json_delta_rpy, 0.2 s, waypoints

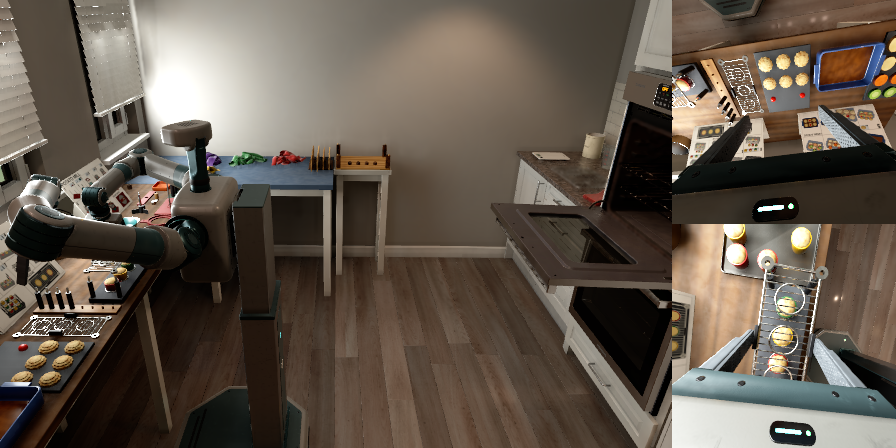R 485 -216 161, 0 -25 -97, -100 1 0, 110. L 479 272 356, 33 -1 -94, 1 100 -1, 126. Base. Camera -367 1487 1057, -1 -91 -42, -100 1 1

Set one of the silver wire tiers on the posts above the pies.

{"right": {"position": {"x": 1.1, "y": 0.4, "z": -4.8}, "grip": 0.73}, "left": {"rotation": {"roll": 0.1, "pitch": 0.0, "yaw": 0.0}}, "base": {"forward": 0.0, "left": 0.1, "turn_left": 0.0}}
